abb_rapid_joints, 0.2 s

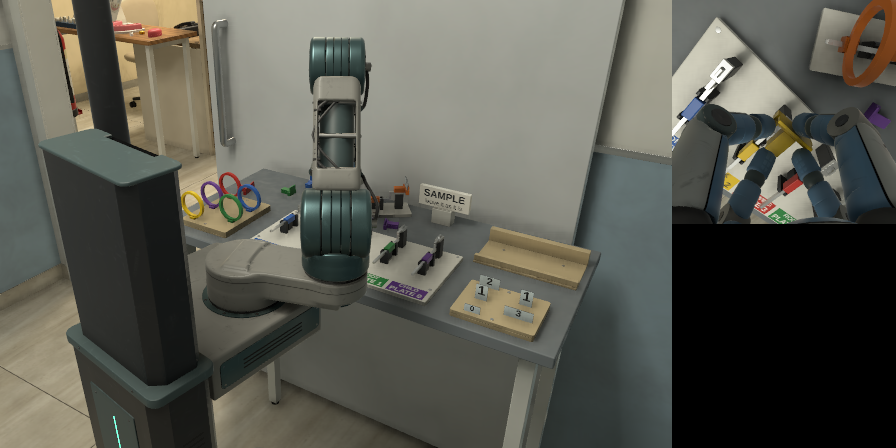R joints 65 -106 27 89 0 64 120, 452 126 99, 0 0 -100, 18 -98 0, 30, tips 0 -24 157, 24 0 160, 0 24 157, -26 0 160. Torso joints 574. Base. Camera -541 -725 682, 68 58 -45, 65 -76 1
MoveAbsJ [64.8,-105.6,26.8,89.1,0.2,64.2,120.4], vmax, fine, tool0;
g_MoveTo 29.6;
Set_thumb [0.0,-24.3,157.2];
Set_index [24.4,0.0,159.9];
Set_middle [0.0,24.3,157.4];
Set_ring [-25.6,0.0,159.7];
Set_torso [573.6];
Set_base [0.0,0.0,0.0];

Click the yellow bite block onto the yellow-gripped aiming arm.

MoveAbsJ [65.0,-105.5,27.2,89.3,-0.2,63.4,120.5], vmax, fine, tool0;
g_MoveTo 29.2;
Set_thumb [0.0,-24.2,157.2];
Set_index [18.2,0.0,157.8];
Set_middle [0.0,23.7,157.0];
Set_ring [-21.0,0.0,158.3];
Set_base [0.1,0.0,0.0];
